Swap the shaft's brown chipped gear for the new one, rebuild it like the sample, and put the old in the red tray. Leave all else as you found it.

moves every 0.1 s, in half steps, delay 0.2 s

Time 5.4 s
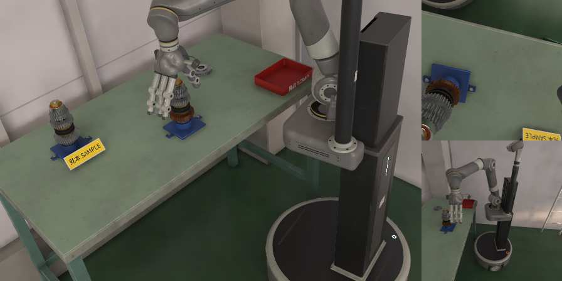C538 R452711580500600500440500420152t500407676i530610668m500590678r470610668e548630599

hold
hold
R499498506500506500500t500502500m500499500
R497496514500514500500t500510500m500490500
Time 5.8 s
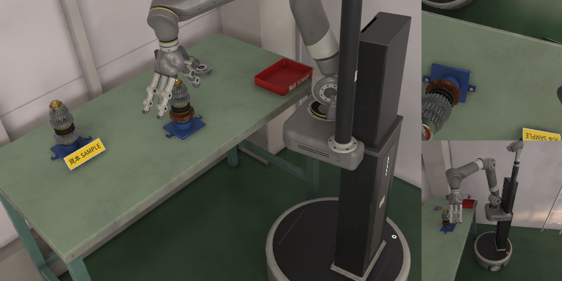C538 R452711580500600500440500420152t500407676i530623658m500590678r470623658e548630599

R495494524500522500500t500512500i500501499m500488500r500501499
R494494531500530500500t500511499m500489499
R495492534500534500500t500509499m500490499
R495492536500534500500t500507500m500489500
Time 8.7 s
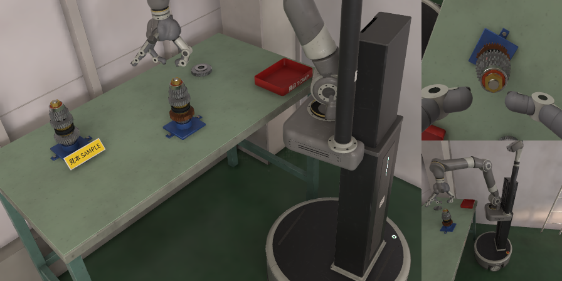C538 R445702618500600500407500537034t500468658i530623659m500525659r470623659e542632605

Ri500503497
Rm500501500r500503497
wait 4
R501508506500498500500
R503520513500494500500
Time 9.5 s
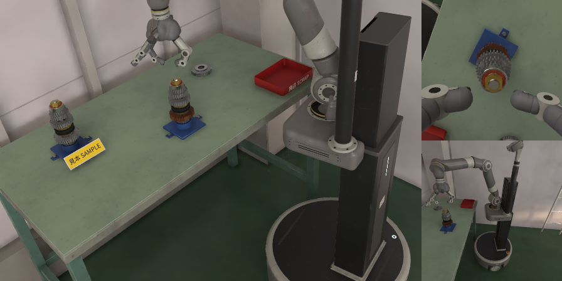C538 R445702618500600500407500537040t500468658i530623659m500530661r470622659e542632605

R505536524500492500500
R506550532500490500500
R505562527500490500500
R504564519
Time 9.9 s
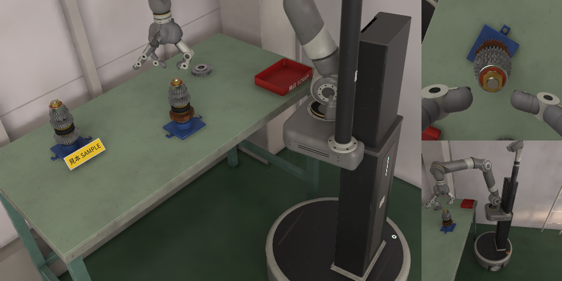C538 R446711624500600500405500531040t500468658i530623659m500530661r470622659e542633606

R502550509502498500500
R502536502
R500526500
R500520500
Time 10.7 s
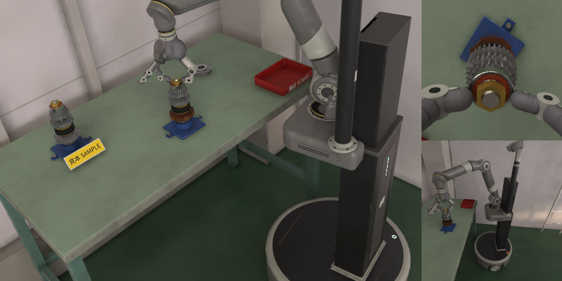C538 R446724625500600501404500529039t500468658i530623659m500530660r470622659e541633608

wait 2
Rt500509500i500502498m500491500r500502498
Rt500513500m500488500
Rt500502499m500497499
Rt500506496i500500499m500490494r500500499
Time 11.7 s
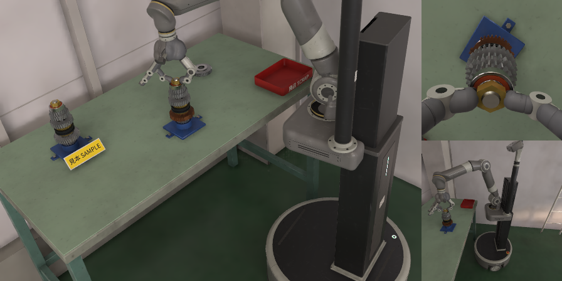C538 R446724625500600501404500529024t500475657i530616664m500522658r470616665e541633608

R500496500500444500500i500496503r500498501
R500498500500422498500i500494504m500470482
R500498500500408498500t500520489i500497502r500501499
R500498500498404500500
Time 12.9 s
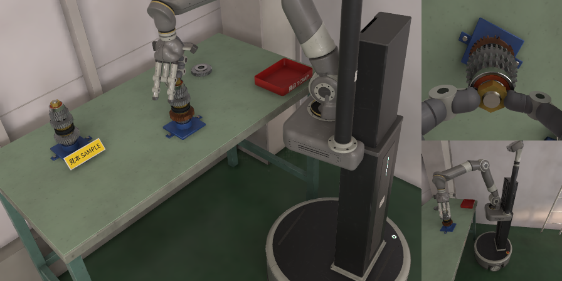C538 R446724625500600500463500407023t500476657i530603673m500522659r470607671e542634612

Ri500499500
Rt500510495i500500501m500483492
R500496502t500499500i500500501m500499500
Rt500498500m500501500
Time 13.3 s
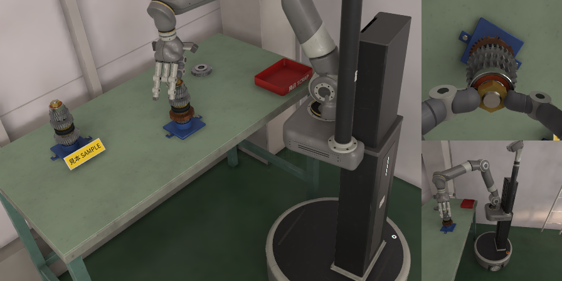C538 R446724625500600500463500407023t500476657i530603673m500522659r470607671e542634612

R500494500t500497500i500499500m500502500
R502492500500500500500t500497499i500504498m500502499
R502488500t500493500i500509494m500507499r500505497
R500486500t500489504i500518488m500516508r500511492
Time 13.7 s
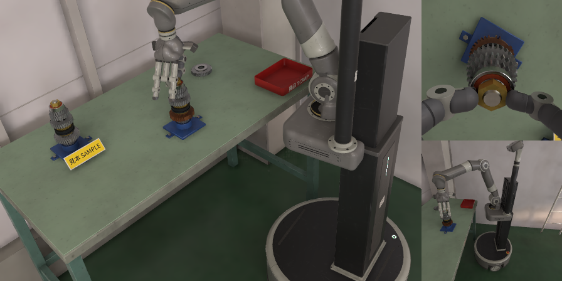C538 R446723625500600500463500407029t500473658i530600675m500525660r470607671e542634612

R500484500t500485514i500514490m500521518
R500486500t500484517r500506495
R500488500i500512490m500507509r500505495
R500492500i500512490r500507494
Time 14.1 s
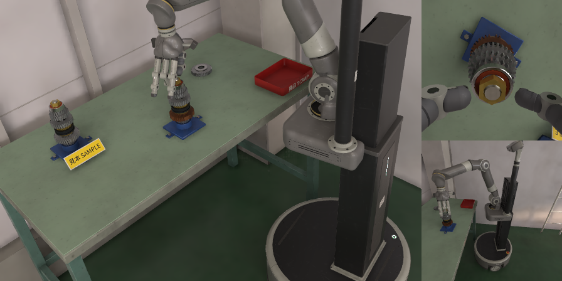C538 R446719626500600500463500407066t500457669i530612667m500547675r470617664e543633612

Ri500510492r500508494
Ri500508493
Rt500500499i500504496
Rr500501499
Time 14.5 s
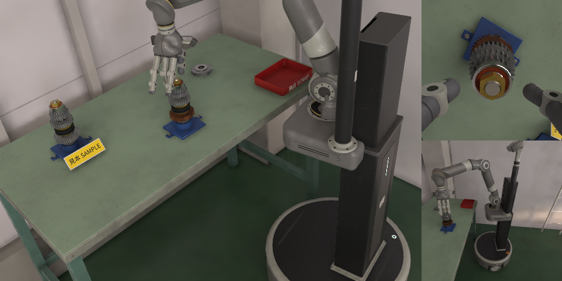C538 R446718626500600500463500407073t500451676i530623659m500548678r470624658e543633611

R497500505
R490502518
R491502535
R498500551
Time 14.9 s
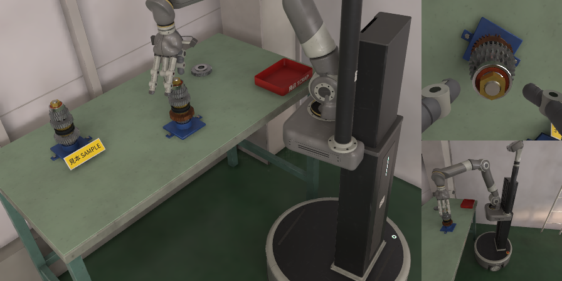C538 R445718626500600500463500407074t500451676i530624657m500548678r470623659e541634612

R513500537
R525502505
R538500485
R546500487m500494500
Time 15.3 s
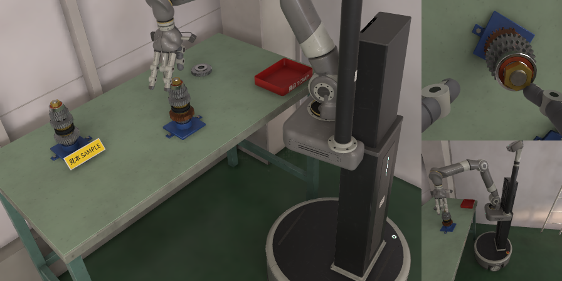C538 R447719633500600499463499407079t500450676i530625657m500552678r470623659e543634614

R542500503m500493499
R536498513m500492499
R522496523m500491499
R506496532m500492500
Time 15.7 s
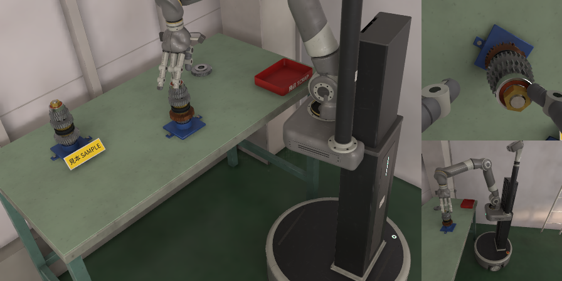C538 R454719632500600500463500407078t500450676i530625657m500552678r470623659e550631610

R489498533m500494500
R476498528m500500501
R463500521
R455502511m500506501
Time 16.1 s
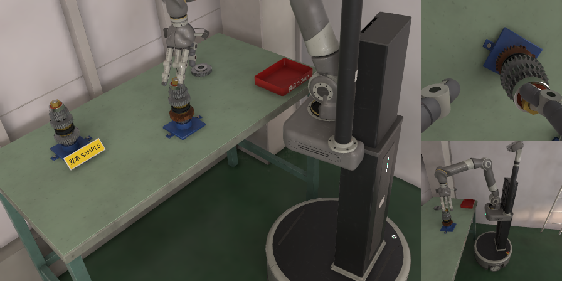C538 R454718639500600500463500407067t500450676i530625657m500541677r470623659e548632613

R458502497m500507500
R464504485m500509500
R479504475m500509500
R496502471m500503500
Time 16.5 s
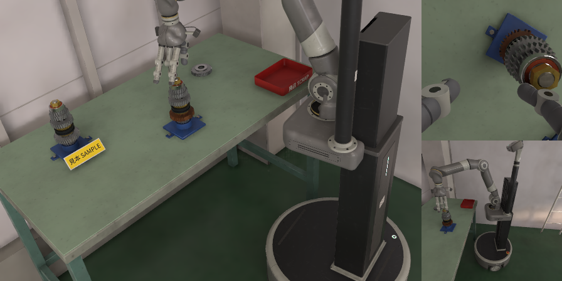C538 R446718641500600499463500407071t500450676i530625657m500544678r470623659e540635616

R513502468
R527502467
R540502475
R548500487
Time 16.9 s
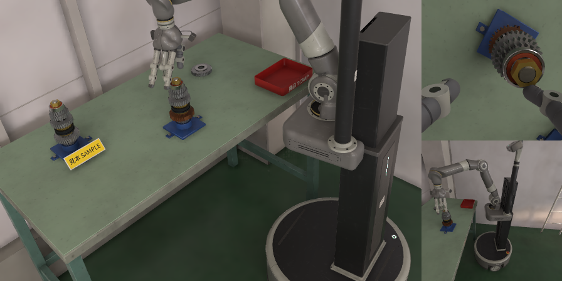C538 R446718635500600500462500407077t500450676i530625657m500550678r470623659e543634614

R542498503m500494500
R536496513m500493500
R521496525m500492500
R508498532m500493500
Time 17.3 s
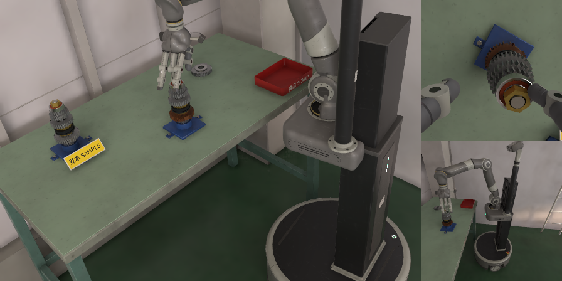C538 R455718632500600500463500407077t500450676i530625657m500551678r470623659e550631610

R490498531m500498500
R474498529
R460500525
R452502513m500505501
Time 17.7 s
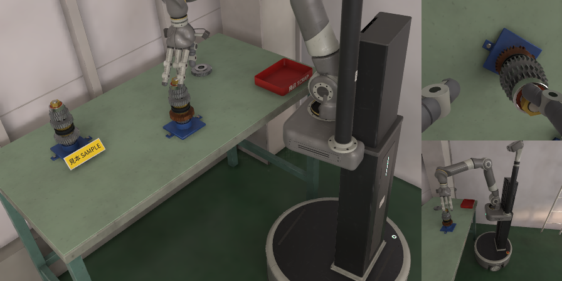C538 R456718638500600500464500407069t500450676i530625657m500543678r470623659e548632613

R458504497m500507501
R466504485m500508501
R479504473m500509501
R494502468m500505500
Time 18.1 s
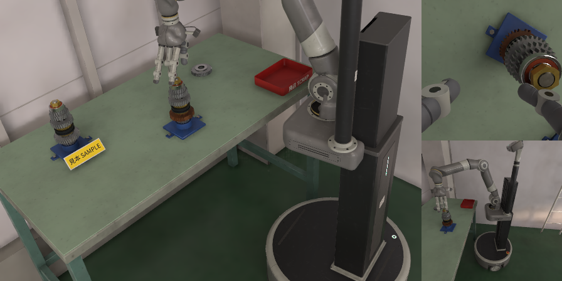C538 R446718640500600499463500407072t500450676i530625657m500545678r470623659e540635616

R511502467m500502500
R527502469
R540502475
R547500489m500497500
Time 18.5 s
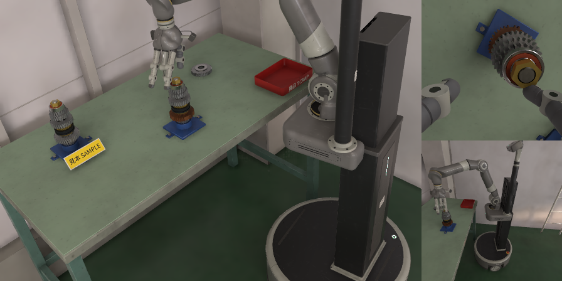C538 R446718634500600500462500407077t500450676i530625657m500551678r470623659e543634613

R542498503m500494499
R534496513m500493499
R521496525m500492499
R508498532m500493500
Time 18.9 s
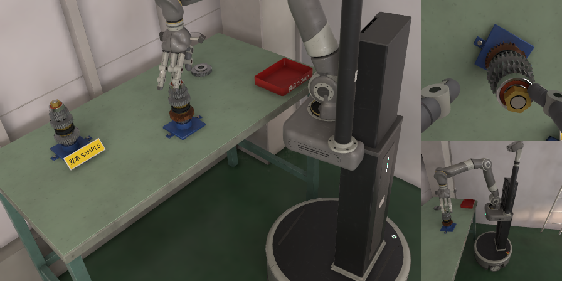C538 R455718632500600500463500407078t500450676i530625657m500551678r470623659e550631610

R490498531
R474498529
R460500527
R452502513m500504501
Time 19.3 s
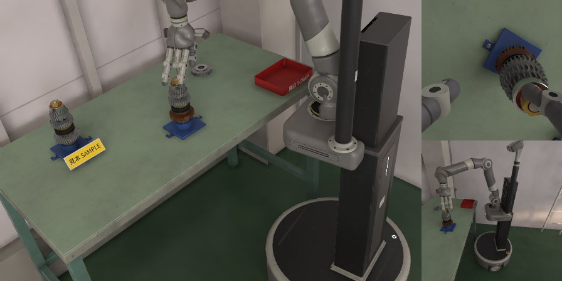C538 R455718639500600500464500407068t500450676i530625657m500541677r470623659e548632613

R458504497m500506501
R466504485m500508501
R479504475m500508501
R496502471m500506500
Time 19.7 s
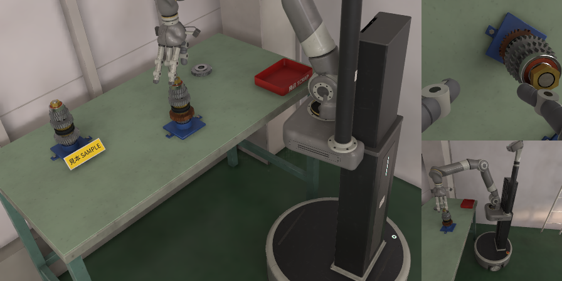C538 R446718640500600499463500407071t500450676i530625657m500544678r470623659e540635616

R513502468
R527502467m500505500
R540502475
R546500487m500498500
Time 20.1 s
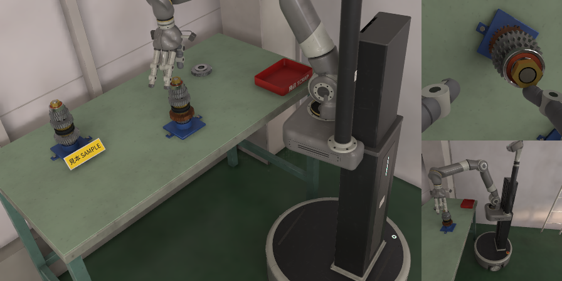C538 R446718635500600500462500407078t500450676i530625657m500551678r470623659e543634613

R542498503m500495500
R536498513m500493500
R522496523m500492500
R506496530
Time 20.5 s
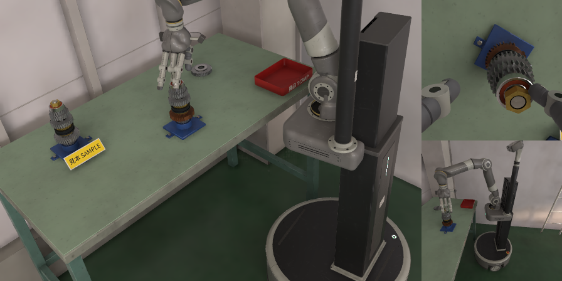C538 R455718632500600500463500407079t500450676i530625657m500553678r470623659e550631610

R488498530
R473498531
R458498528
R451502512
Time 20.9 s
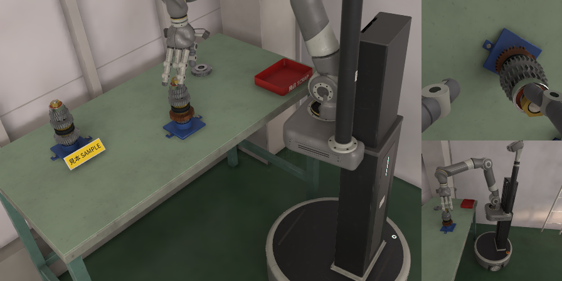C538 R455717639500600500464500407069t500450676i530625657m500543678r470623659e548632613

R458506496m500507500
R464506485m500508500
R471504472m500509501
R476502458m500509501
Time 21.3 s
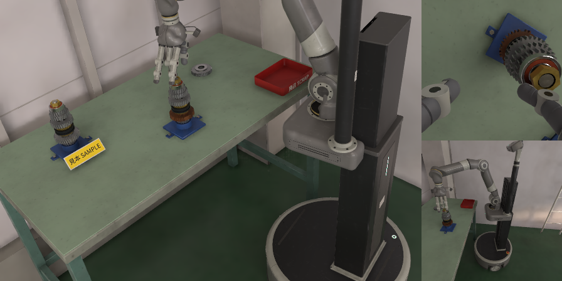C538 R446718640500600500463500407069t500450676i530625657m500543677r470623659e540635616

R490500447
R512500441m500499500
R520500453
R512498480
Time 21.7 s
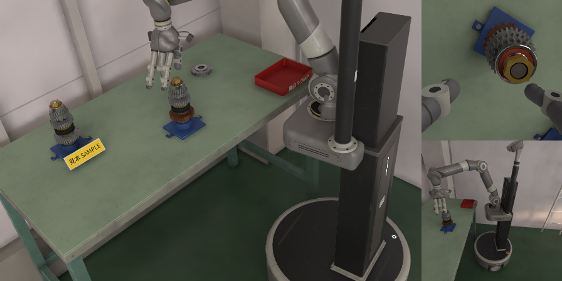C538 R444718629500600500463500407077t500450676i530625657m500550678r470623659e540635613

hold
Rm500499500
hold
R499500504
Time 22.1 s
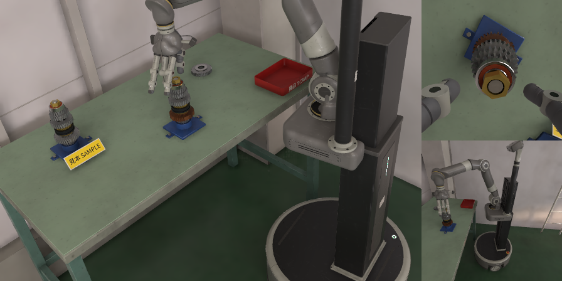C538 R445718627500600500463500407075t500450676i530625657m500548678r470623659e542634612

R493502513
R494502529
R501502545
R513502537
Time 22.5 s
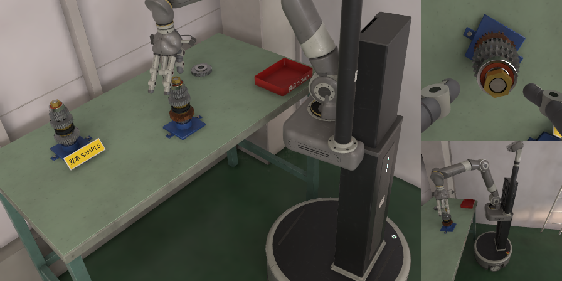C538 R444718630500600500463500407075t500450676i530625657m500548678r470623659e541634613

R524500505
R538500485
R548500487m500492499
R544498503m500490499
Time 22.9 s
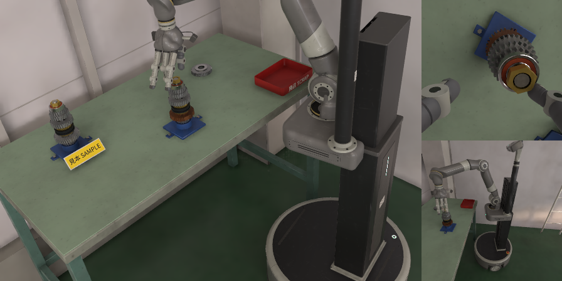C538 R447719633500600499462499407081t500450676i530625657m500554678r470623659e544633613

R534498513m500489499
R522496523m500489499
R506496532
R489498534m500493500
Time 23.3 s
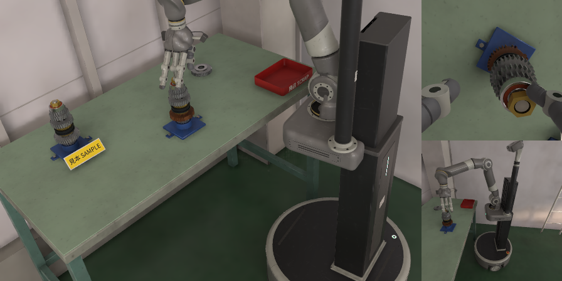C538 R456718633500600500463500407076t500450676i530625657m500550678r470623659e550630610

R474498529
R463500521
R455502511m500503501
R457504499m500506501
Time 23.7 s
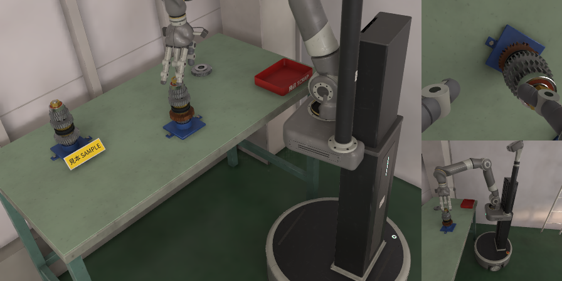C538 R453717640500600500463500407065t500450676i530625657m500539677r470623659e546633614

R466506487m500508501
R480502478m500506500
R496502471m500505500
R511502466m500505500
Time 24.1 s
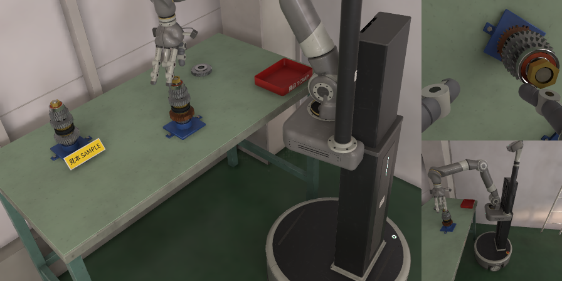C538 R445718639500600500463500407070t500450676i530625657m500544678r470623659e540635616

R527502467m500505500
R540500475
R548498487m500498500
R544498503m500495500
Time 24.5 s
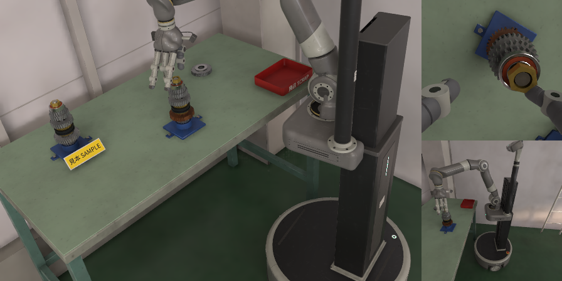C538 R447719633500600500462500407079t500450676i530625657m500553678r470623659e544633612

R536498515m500493500
R521496525m500492500
R508496532m500491500
R491496535m500491500
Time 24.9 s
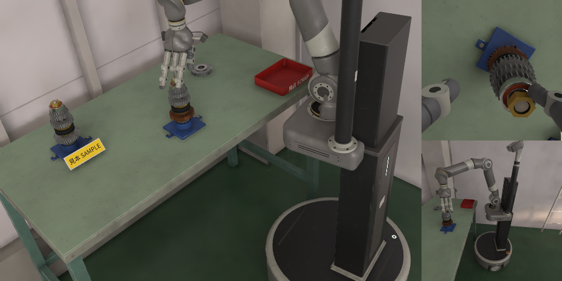C538 R456718634500600500463500407079t500450676i530625657m500553678r470623659e550631610

R473498533m500491499
R458500526m500497500
R454504513m500503500
R460504498m500506501
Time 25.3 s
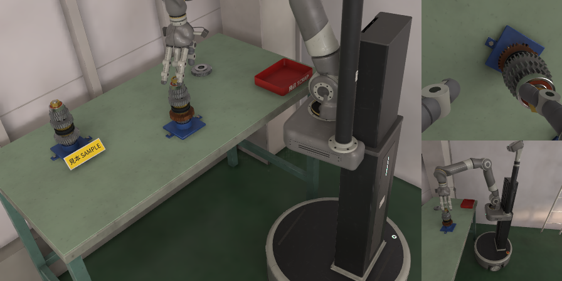C538 R452717641500600499463499407065t500450676i530625657m500539677r470623659e546633614

R468504487m500507501
R480502478m500507501
R495502473
R512502472m500502500
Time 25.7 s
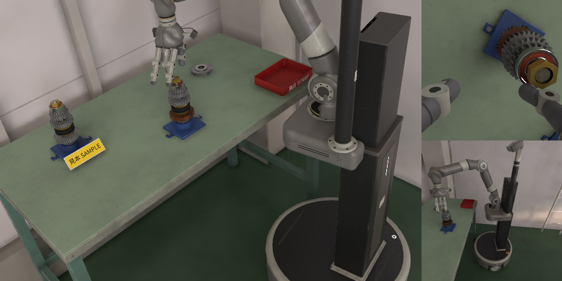C538 R445718639500600500463500407071t500450676i530625657m500545678r470623659e540635616

R526500473
R537500479
R547500489
R544498505m500493499
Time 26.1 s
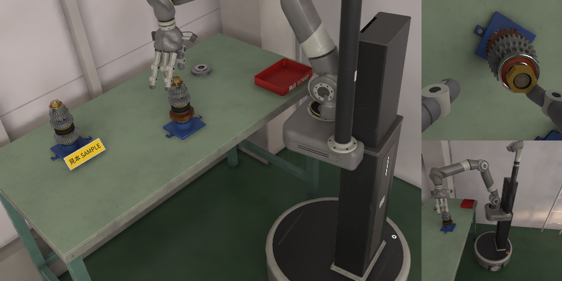C538 R449719632500600500463500407080t500450676i530625657m500553678r470623659e544633612

R534496515m500491499
R520496524
R506498532m500494500
R489498533
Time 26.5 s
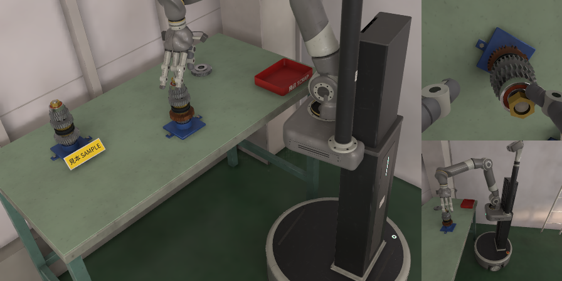C538 R456718633500600500463500407074t500450676i530625657m500548678r470623659e550630610

R474498529
R461502523m500502501
R457504512m500506501
R460504498m500508501
